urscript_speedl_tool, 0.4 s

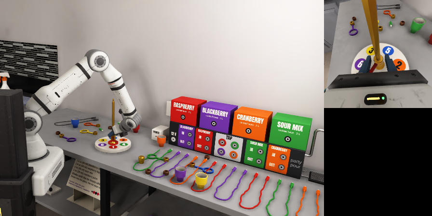R -256 584 1543, -57 59 57, 71 0 71, 40. Base. Camera 1518, 1 26 97, 100 -5 0

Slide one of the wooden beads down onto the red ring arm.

speedl(in_tool([-0.041, -0.014, -0.196, -0.04, 0.08, 0.03]), a=5)
rq_move(138)
set_base([0.000, 0.000, 0.000])
